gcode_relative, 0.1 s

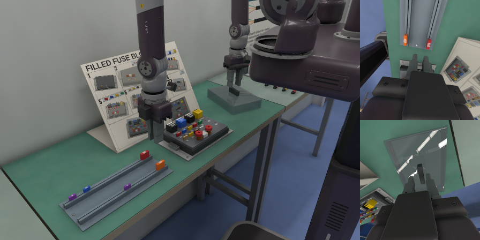R 346 -270 91, -1 0 -100, -49 -87 0, 32. L 360 257 93, 0 0 -100, 99 -17 0, 16. Base. Camera -96 810 554, 48 -72 -49, -83 -56 1

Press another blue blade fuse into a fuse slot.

T2 G91 G1 X5.9 Y22.3 Z-2.2 A0.0 B0.1 C0.2 S16.0
